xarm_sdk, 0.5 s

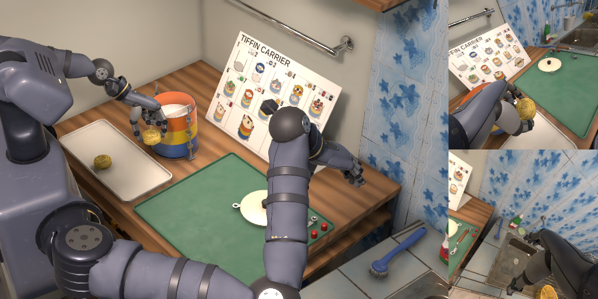R 569 -228 392, 0 0 -100, 100 0 0, 96, tips 15 -12 123, 21 106 124, 4 106 125, -13 107 122, -28 104 102. L 432 382 157, -5 -33 -94, -98 22 -2, 29, tips 15 -16 124, 15 -76 125, 6 -44 65, -10 -41 57, -22 -41 52. Base. Camera -93 -1064 1332, 36 69 -63, 88 -47 -1
right.set_servo_cartesian([568.6, -227.7, 392.4, -180.0, 0.0, 90.0])
right.set_gripper_position(850)
right.move_thumb(15.0, -12.0, 123.1)
right.move_index(21.1, 105.6, 124.2)
right.move_middle(4.0, 106.3, 125.3)
right.move_ring(-12.5, 106.7, 121.6)
right.move_little(-28.1, 104.4, 102.2)
left.set_servo_cartesian([432.3, 382.1, 156.8, -178.6, -19.6, -103.1])
left.set_gripper_position(253)
left.move_thumb(15.2, -16.5, 124.4)
left.move_index(14.6, -76.4, 125.0)
left.move_middle(6.1, -43.9, 64.6)
left.move_ring(-9.7, -40.8, 57.2)
left.move_little(-21.5, -40.9, 52.2)
base.move(0.0, 0.0, 0.0)

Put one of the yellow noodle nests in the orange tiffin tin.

right.set_servo_cartesian([569.0, -227.5, 392.3, -180.0, 0.0, 90.0])
left.set_servo_cartesian([514.5, 434.5, 196.4, -178.6, -19.8, -91.1])
left.set_gripper_position(124)
left.move_thumb(15.3, -28.0, 122.2)
left.move_index(15.8, -64.9, 123.2)
left.move_middle(6.1, -44.9, 62.1)
left.move_ring(-10.5, -42.6, 55.7)
left.move_little(-21.4, -41.3, 51.1)
